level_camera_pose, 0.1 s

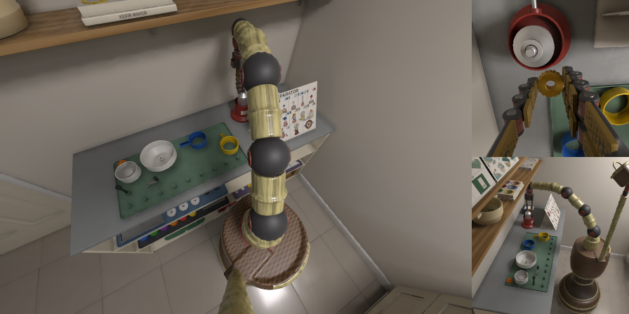R 23 570 833, 0 100 -1, 45 -1 -89, 32. Base. Camera 817, 0 85 53, 100 0 0
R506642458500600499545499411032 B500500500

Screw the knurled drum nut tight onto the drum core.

R510642467500600500545500411020
